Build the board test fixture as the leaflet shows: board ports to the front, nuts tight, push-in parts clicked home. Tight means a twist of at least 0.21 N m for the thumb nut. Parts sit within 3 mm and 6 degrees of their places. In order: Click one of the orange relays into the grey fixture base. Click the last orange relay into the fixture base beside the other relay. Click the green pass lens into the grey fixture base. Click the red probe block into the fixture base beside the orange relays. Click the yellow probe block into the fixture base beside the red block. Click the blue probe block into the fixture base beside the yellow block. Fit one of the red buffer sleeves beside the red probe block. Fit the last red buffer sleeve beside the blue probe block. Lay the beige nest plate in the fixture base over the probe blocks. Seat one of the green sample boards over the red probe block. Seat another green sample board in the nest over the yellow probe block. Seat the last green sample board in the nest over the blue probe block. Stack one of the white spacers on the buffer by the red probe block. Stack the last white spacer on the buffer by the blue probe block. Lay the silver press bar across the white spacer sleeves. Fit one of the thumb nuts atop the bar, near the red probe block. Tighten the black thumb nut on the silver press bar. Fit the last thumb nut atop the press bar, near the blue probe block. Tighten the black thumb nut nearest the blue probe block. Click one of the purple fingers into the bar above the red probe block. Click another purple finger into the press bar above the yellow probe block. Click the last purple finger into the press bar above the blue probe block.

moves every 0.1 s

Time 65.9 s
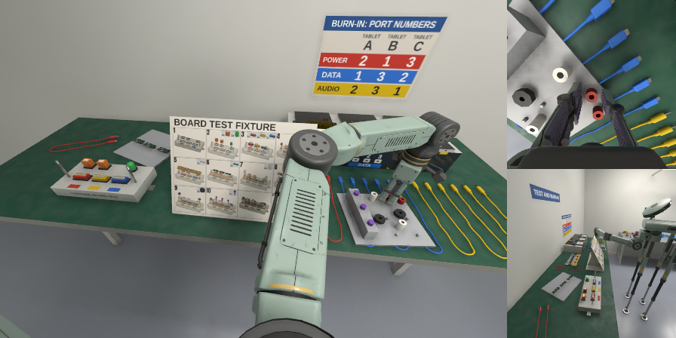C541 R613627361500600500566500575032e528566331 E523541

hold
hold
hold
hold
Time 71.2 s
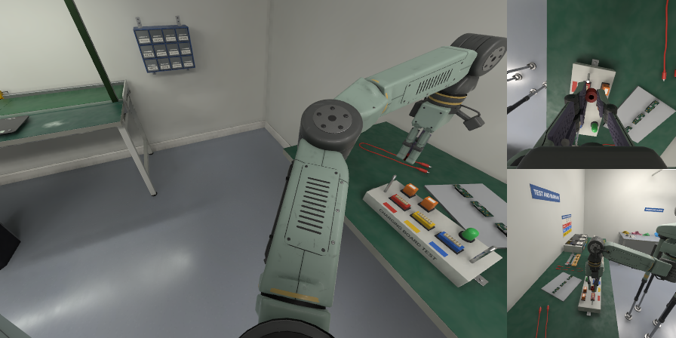C541 R610586363500600500583500556017e531549325 E523541

hold
R499507499500504500500
R497513498500508500500
R496521498500511500500
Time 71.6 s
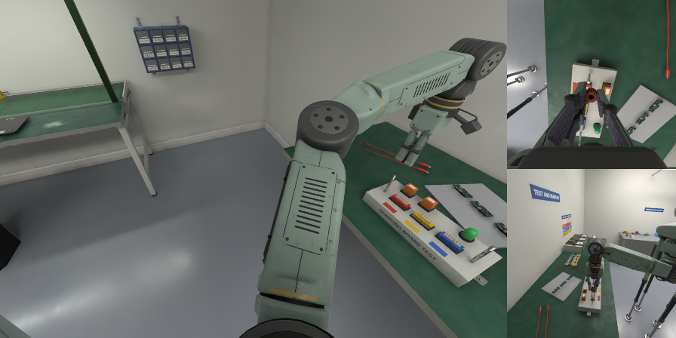C541 R609589362500600500586500551017e530550326 E523541

R496525498500512500500
R497524498500509500500
R499518499
R500510499
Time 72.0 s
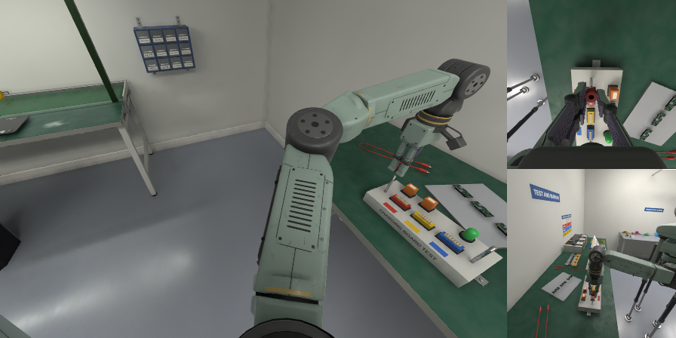C541 R608598362500600500592500540017e526554328 E523541

hold
hold
hold
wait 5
R499500501
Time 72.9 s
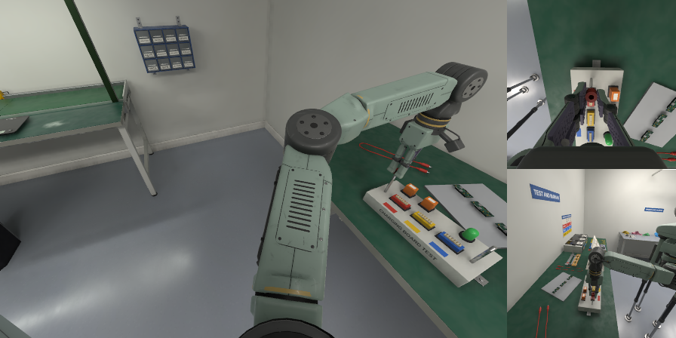C541 R608599362500600500591500540017e526554328 E523541

hold
hold
hold
R500503500
R499506500
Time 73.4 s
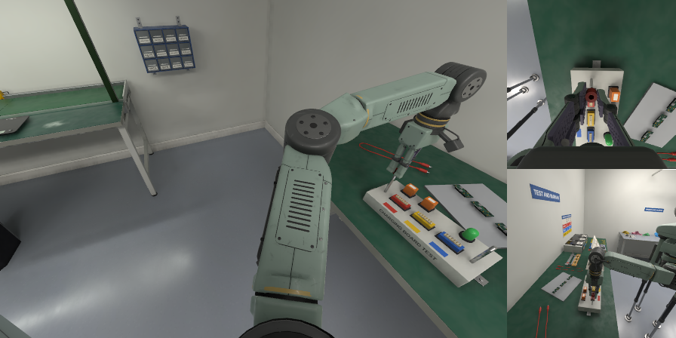C541 R608600362500600500591500540017e525555328 E523541

R499508500
R499510500
R500516500
R500523500
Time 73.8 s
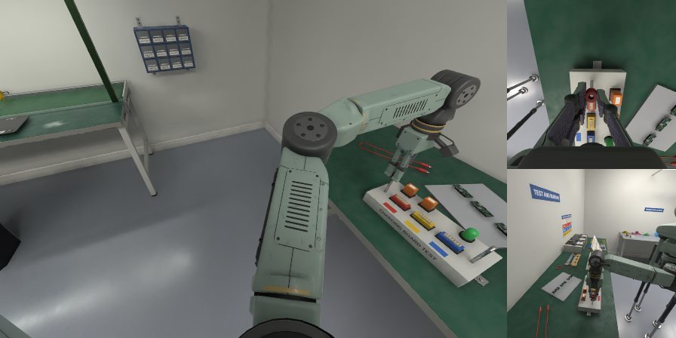C541 R608604362500600500591500541017e524557329 E523541

R500527500
R500526500
R500524500
R500520500
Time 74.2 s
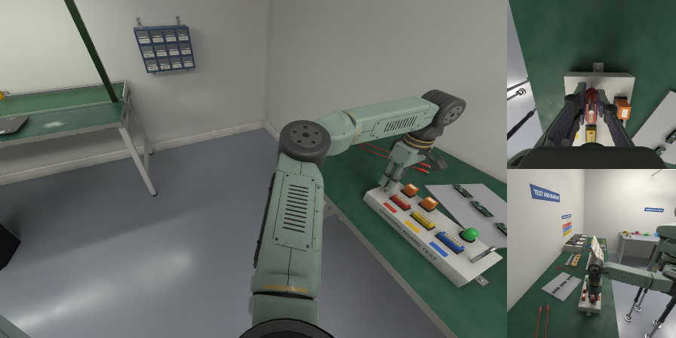C541 R608615362500600500591500540017e523562331 E523541

R500515500
R500509500
hold
R500501500
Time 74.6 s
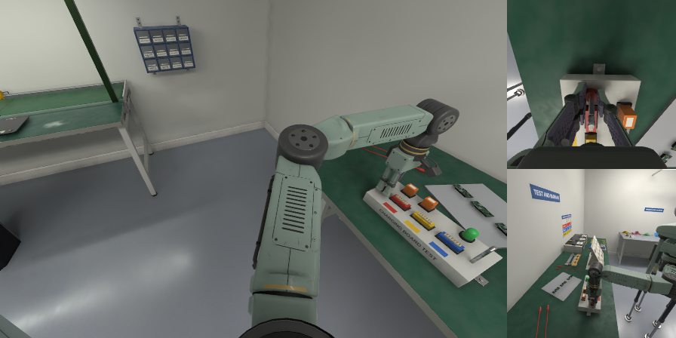C541 R608619362500600500591500541017e523564331 E523541

hold
hold
R500501500500500500510
hold
hold
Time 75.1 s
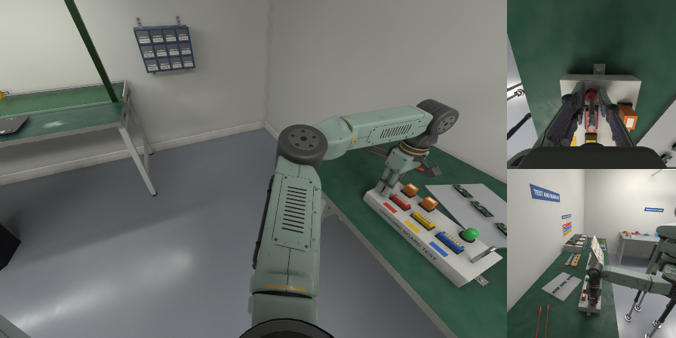C541 R608620362500600500591500541027e523564331 E523541

hold
hold
hold
R500490500
R500480500
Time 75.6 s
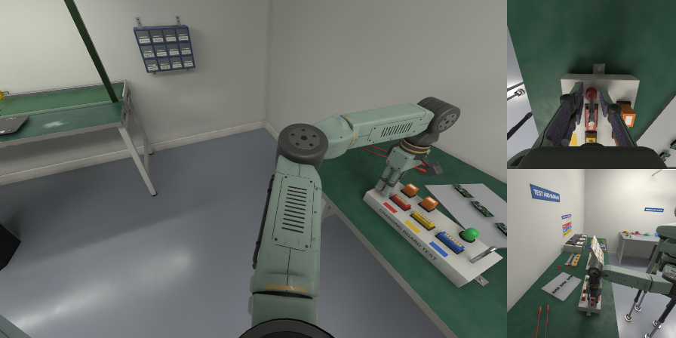C541 R608617362500600500591500541028e523563331 E523541

R500473500
R500472500
R500471500
R500469500
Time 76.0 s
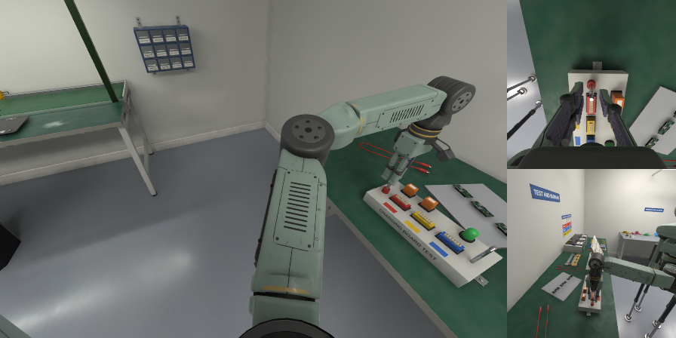C541 R607605362500600500591500541028e524558330 E523541

R500468501
R500466502500500500503
R499463503500499500500
R499463504500498500505
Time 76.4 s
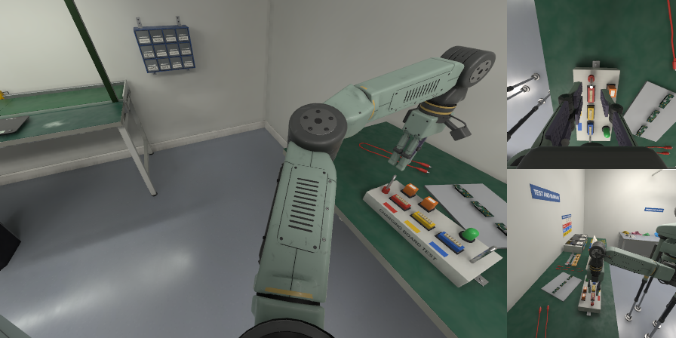C541 R607590363500600500591500541032e527551327 E523541

R500470504500498500500
R500481503500498500500
R500491502
hold
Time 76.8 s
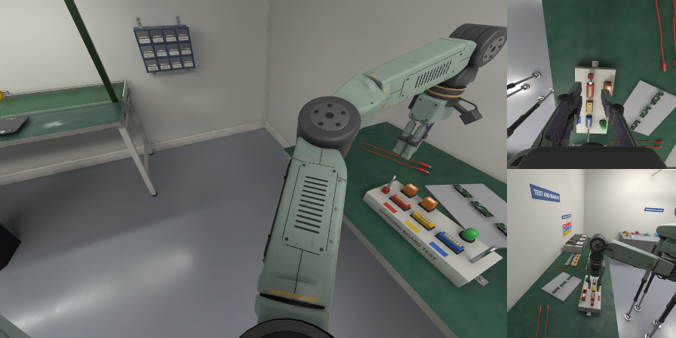C541 R607582364500600500590500543033e530547325 E523541

hold
R500500500
hold
B500498496
B499494488
B498488478
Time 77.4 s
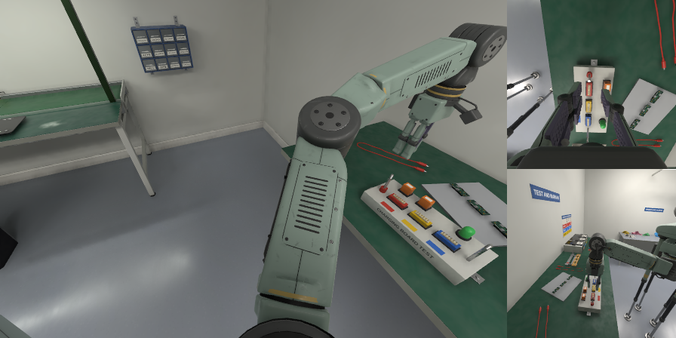C542 R607582364500600500590500543033e530547324 E523541

B498483469
B498479461
B497476453
B496472446
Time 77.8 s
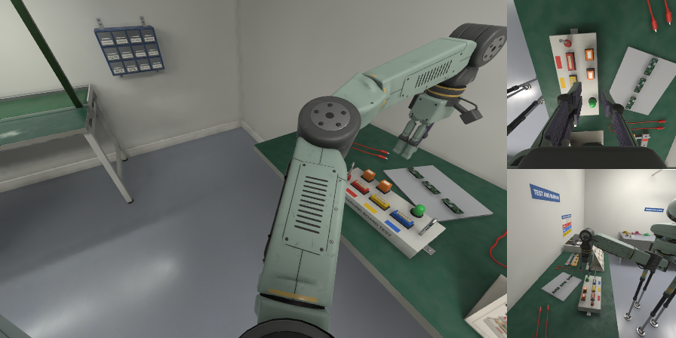C542 R607582364500600500590500543033e530547324 E523541

B495468440
B494465433
B494463429
B493461424
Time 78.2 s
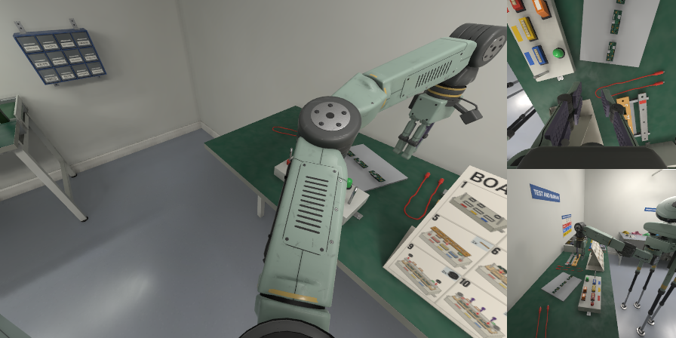C542 R607582364500600500590500543033e530547324 E523541

B493460422
B493458418
B493457417
B493457418
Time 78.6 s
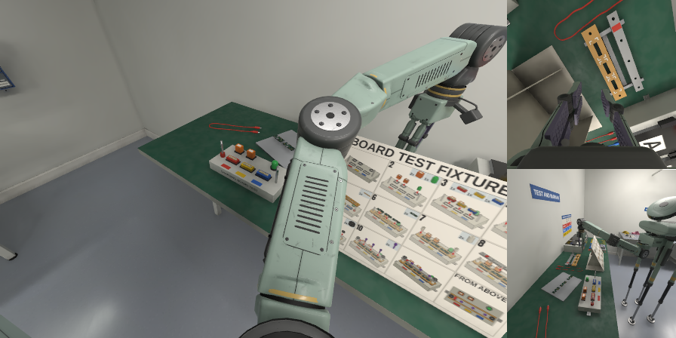C542 R607583364500600500590500543033e530547324 E523541

B493458420
B493460424
R499500500500500500500 B493461425
B494463429
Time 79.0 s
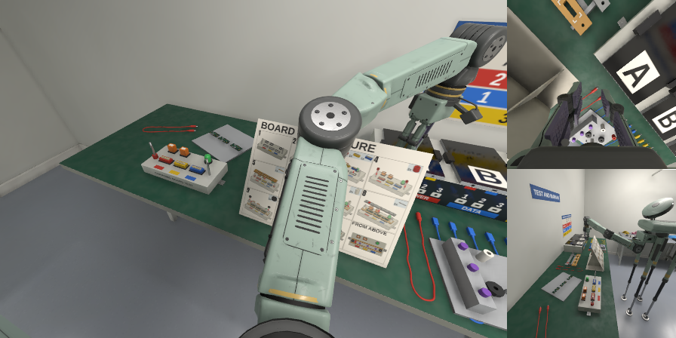C541 R607583364500600500590500543033e530547324 E523541

B495466434
B496470441
R499499501 B496473448
B497477456
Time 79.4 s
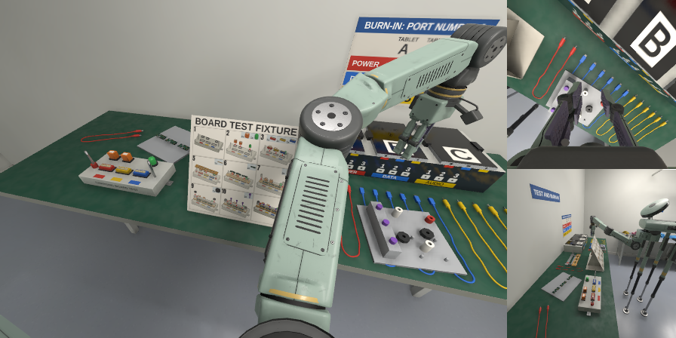C541 R607583364499600500590500543033e531547324 E523541

B498482466
B498486473
B499490482
B500495491
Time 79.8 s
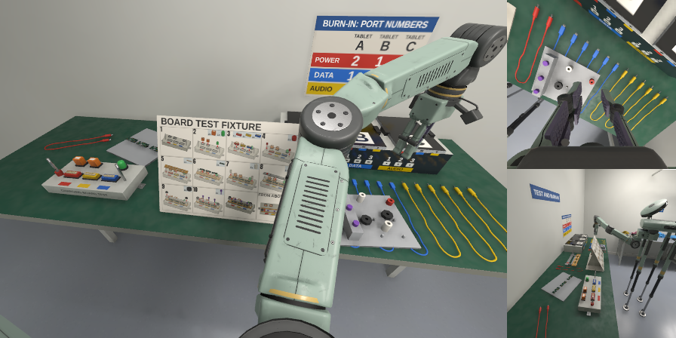C541 R607582364499600500590500543033e530547324 E523541

hold
hold
hold
hold
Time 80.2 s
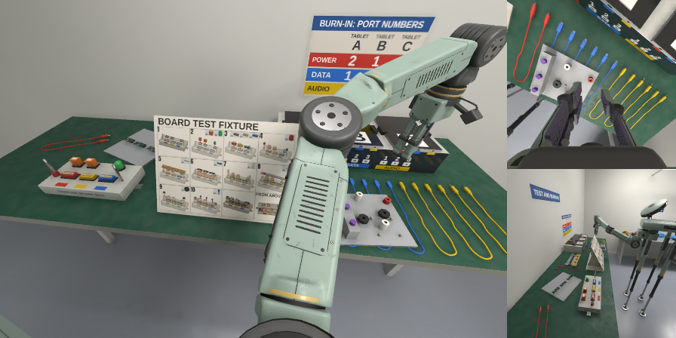C541 R607582364500600500590500543033e531547324 E523541

hold
hold
R501510498
R501521496500499500500
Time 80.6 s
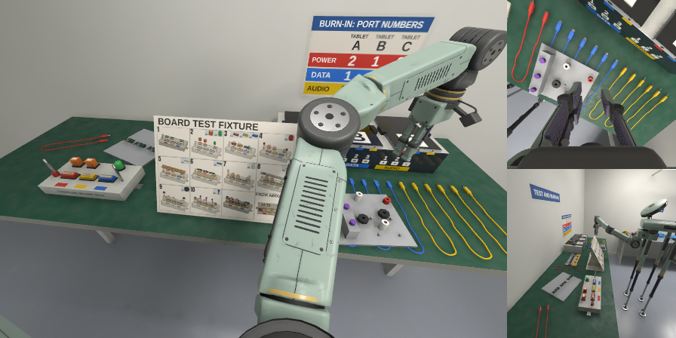C541 R608585364500600500590500543033e530548325 E523541

R502534494
R502543492500498500500
R503548491
R503546492499498500500
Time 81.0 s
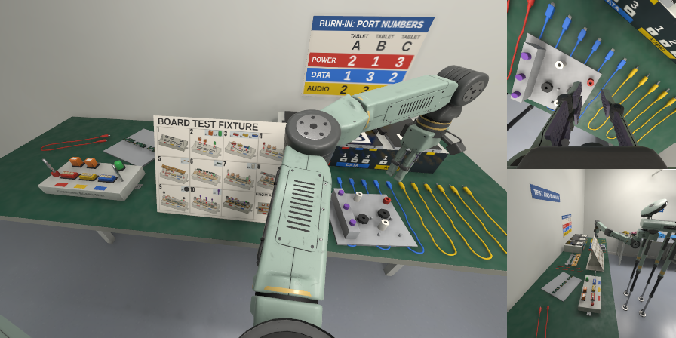C541 R609603360500600500589500545033e526555328 E523541

R503544492
R502539492500498499500
R502529494
R501519496500499500500
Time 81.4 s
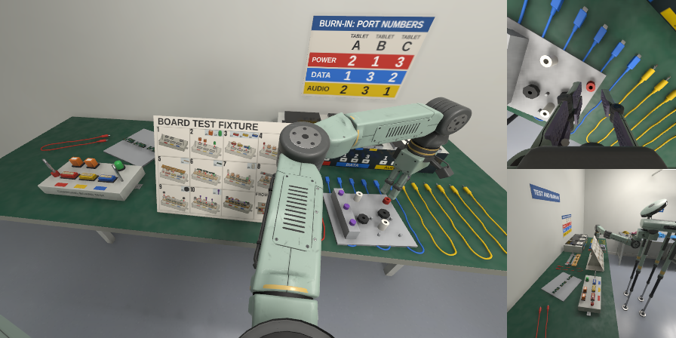C541 R610618357500600500588500548033e523562331 E523541

R500510498
hold
R500500500
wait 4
R501500500
